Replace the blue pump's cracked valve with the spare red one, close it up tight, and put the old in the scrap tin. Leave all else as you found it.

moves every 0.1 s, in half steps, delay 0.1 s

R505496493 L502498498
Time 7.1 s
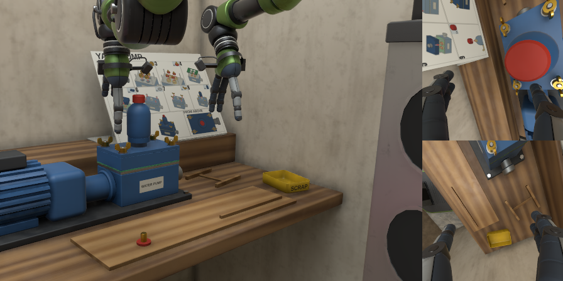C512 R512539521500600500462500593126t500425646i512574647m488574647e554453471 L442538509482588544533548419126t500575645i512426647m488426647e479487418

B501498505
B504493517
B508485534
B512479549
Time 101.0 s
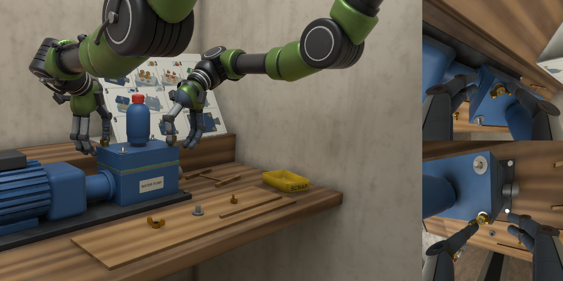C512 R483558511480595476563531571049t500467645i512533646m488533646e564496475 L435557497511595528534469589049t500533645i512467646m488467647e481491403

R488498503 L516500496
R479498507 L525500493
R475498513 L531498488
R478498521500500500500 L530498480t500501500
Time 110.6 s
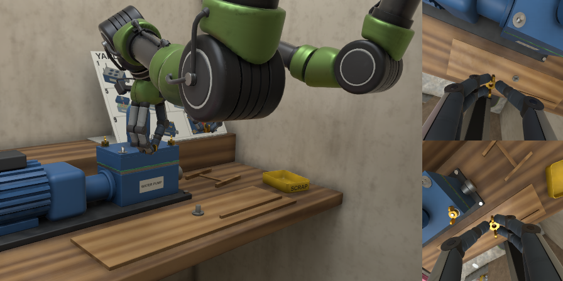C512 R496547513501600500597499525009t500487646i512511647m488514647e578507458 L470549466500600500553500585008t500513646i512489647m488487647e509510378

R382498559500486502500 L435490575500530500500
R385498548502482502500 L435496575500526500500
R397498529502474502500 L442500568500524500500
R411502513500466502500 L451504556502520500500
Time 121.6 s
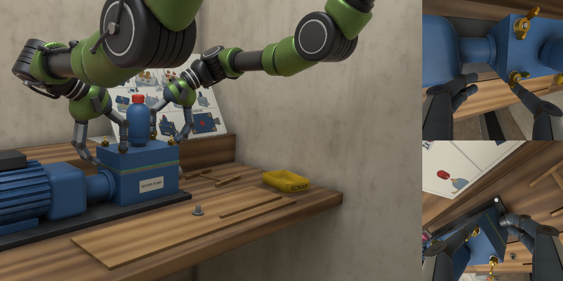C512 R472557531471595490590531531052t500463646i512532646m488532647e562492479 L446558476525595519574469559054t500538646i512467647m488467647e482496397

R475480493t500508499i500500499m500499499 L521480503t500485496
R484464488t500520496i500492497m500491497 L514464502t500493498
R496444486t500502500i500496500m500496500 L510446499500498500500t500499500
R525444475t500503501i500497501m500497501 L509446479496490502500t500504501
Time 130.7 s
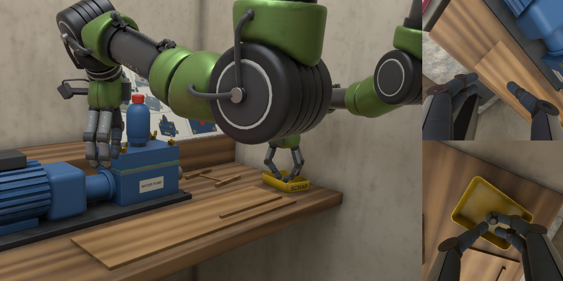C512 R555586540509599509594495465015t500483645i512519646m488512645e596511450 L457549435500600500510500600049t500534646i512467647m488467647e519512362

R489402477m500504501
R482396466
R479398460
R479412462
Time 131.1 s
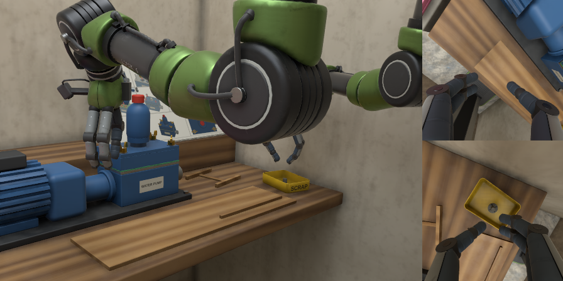C512 R553570537508599509594495465021t500480645i512519647m488518646e597511446 L457549435500600500510500600049t500534646i512467647m488467647e519512362

R484432470
R490458481
hold
hold
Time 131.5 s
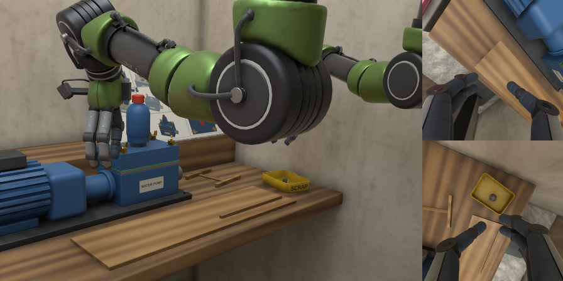C512 R550557532508599509594495465022t500480646i512519647m488519646e598512443 L457549435500600500510500600049t500534646i512467647m488467647e519512362

hold
hold
hold
hold
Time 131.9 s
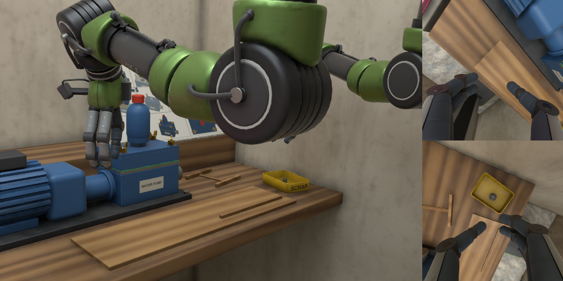C512 R550557532509599509594495465022t500480646i512519647m488519646e598512443 L457549435500600500510500600049t500534646i512467647m488467647e519512362

hold
hold
hold
hold
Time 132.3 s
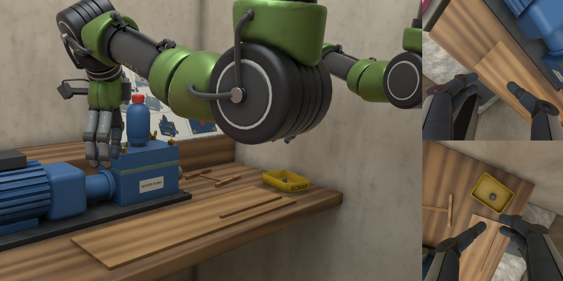C512 R550557532509599509594495465022t500480646i512519647m488519646e598512443 L457549435500600500510500600049t500534646i512467647m488467647e519512362

done
